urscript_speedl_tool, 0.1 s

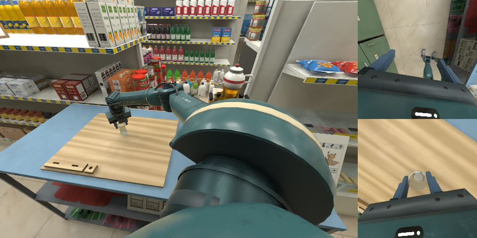R -329 501 589, -20 94 28, 81 0 59, 44. L -545 256 -223, 0 100 0, 45 0 89, 110. Base. Head -63 38. Camera 1389, 0 62 79, 100 0 0

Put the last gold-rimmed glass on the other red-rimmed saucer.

speedl(in_tool([-0.073, 0.119, -0.077, 0.03, 0.00, -0.09]), a=5) # right
rq_move(162) # right
speedl(in_tool([0.000, 0.000, 0.000, 0.00, 0.00, 0.00]), a=5) # left
rq_move(0) # left
set_base([0.000, 0.000, 0.00])
set_head([0.00, 0.00])
